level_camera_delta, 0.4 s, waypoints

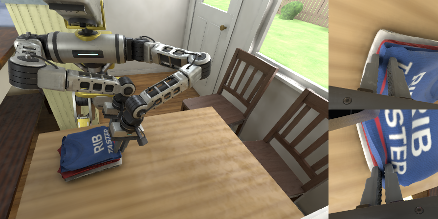R -175 549 506, -29 94 -19, -85 -35 -40, 7. L -126 550 406, -32 94 -12, -84 -34 -43, 14. Base. Camera 1395, 6 64 77, 100 -9 0

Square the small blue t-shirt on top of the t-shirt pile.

R503500502501500500509 L503500501500500500502 B500500500
